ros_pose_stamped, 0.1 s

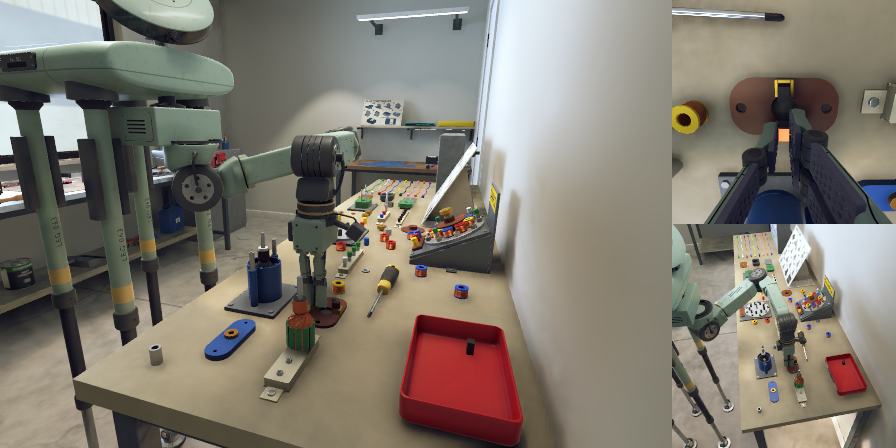R 604 -125 34, 0 0 -100, 8 -100 0, 10. Base. Camera 872 -671 331, -38 89 -26, 92 39 1
pose: {position: {x: 0.6036, y: -0.1249, z: 0.0344}, orientation: {x: -0.999, y: -0.040, z: -0.002, w: 0.001}}
gripper: {position: 0.0096}
base: {forward: 0.0000, left: 0.0000, turn_left: 0.000}

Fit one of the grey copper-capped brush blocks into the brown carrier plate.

pose: {position: {x: 0.6035, y: -0.1249, z: 0.0346}, orientation: {x: -0.999, y: -0.040, z: -0.002, w: 0.002}}
gripper: {position: 0.0207}
base: {forward: -0.0001, left: 0.0000, turn_left: 0.000}
